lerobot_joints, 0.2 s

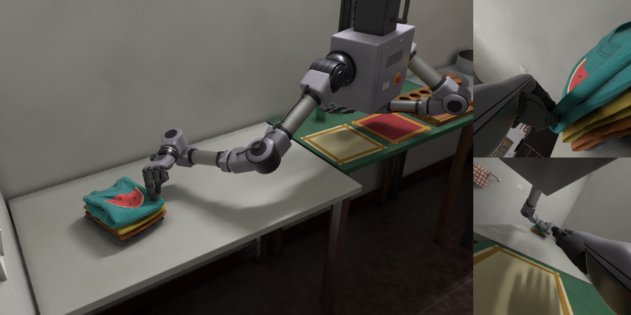R joints -61 14 141 -96 60 96, 108 -39 862, 9 60 -80, 36 72 59, 29, tips 55 104 74, 30 143 97, 5 154 102, -20 144 98, -44 122 85. L joints -1 57 74 -17 -104 83, 261 806 897, -51 48 -72, 14 -78 -62, 0, tips 14 -37 125, 21 -52 126, 5 -49 127, -12 -43 56, -28 -40 51. Torso joints 349. Base. Camera -676 1438 1703, 58 -63 -52, -74 -67 -2
{"right_j1.pos": -60.6, "right_j2.pos": 13.6, "right_j3.pos": 140.7, "right_j4.pos": -96.4, "right_j5.pos": 59.9, "right_j6.pos": 96.3, "right_grip.pos": 31, "right_thumb_x.pos": 55.3, "right_thumb_y.pos": 103.9, "right_thumb_z.pos": 74.0, "right_index_x.pos": 30.2, "right_index_y.pos": 142.8, "right_index_z.pos": 97.4, "right_middle_x.pos": 5.0, "right_middle_y.pos": 153.7, "right_middle_z.pos": 102.2, "right_ring_x.pos": -20.1, "right_ring_y.pos": 144.4, "right_ring_z.pos": 97.9, "right_little_x.pos": -44.3, "right_little_y.pos": 122.0, "right_little_z.pos": 85.3, "left_j1.pos": -0.5, "left_j2.pos": 57.0, "left_j3.pos": 73.8, "left_j4.pos": -17.3, "left_j5.pos": -103.9, "left_j6.pos": 83.0, "left_grip.pos": 0, "left_thumb_x.pos": 14.5, "left_thumb_y.pos": -36.9, "left_thumb_z.pos": 125.2, "left_index_x.pos": 20.8, "left_index_y.pos": -52.3, "left_index_z.pos": 126.2, "left_middle_x.pos": 5.0, "left_middle_y.pos": -49.3, "left_middle_z.pos": 126.5, "left_ring_x.pos": -11.8, "left_ring_y.pos": -43.0, "left_ring_z.pos": 55.7, "left_little_x.pos": -27.7, "left_little_y.pos": -39.8, "left_little_z.pos": 50.7, "t1.pos": 348.6, "forward.pos": 0.0, "left.pos": 0.0, "turn_left.pos": 0.0}

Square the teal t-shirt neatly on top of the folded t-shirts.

{"right_j1.pos": -60.6, "right_j2.pos": 13.6, "right_j3.pos": 140.7, "right_j4.pos": -96.4, "right_j5.pos": 59.9, "right_j6.pos": 96.3, "right_grip.pos": 30, "right_thumb_x.pos": 55.3, "right_thumb_y.pos": 103.8, "right_thumb_z.pos": 74.1, "right_index_x.pos": 30.2, "right_index_y.pos": 142.6, "right_index_z.pos": 97.6, "right_middle_x.pos": 5.0, "right_middle_y.pos": 153.4, "right_middle_z.pos": 102.4, "right_ring_x.pos": -20.1, "right_ring_y.pos": 143.7, "right_ring_z.pos": 97.9, "right_little_x.pos": -44.3, "right_little_y.pos": 122.0, "right_little_z.pos": 85.4, "left_j1.pos": -1.1, "left_j2.pos": 57.4, "left_j3.pos": 74.2, "left_j4.pos": -16.7, "left_j5.pos": -104.0, "left_j6.pos": 83.4, "left_grip.pos": 0, "left_thumb_x.pos": 20.6, "left_thumb_y.pos": -80.7, "left_thumb_z.pos": 101.2, "left_index_x.pos": 18.8, "left_index_y.pos": -27.2, "left_index_z.pos": 114.2, "left_middle_x.pos": 5.0, "left_middle_y.pos": -27.4, "left_middle_z.pos": 111.6, "left_ring_x.pos": -11.6, "left_ring_y.pos": -43.1, "left_ring_z.pos": 55.8, "left_little_x.pos": -27.5, "left_little_y.pos": -39.9, "left_little_z.pos": 50.6, "t1.pos": 348.6, "forward.pos": 0.0, "left.pos": 0.0, "turn_left.pos": 0.0}
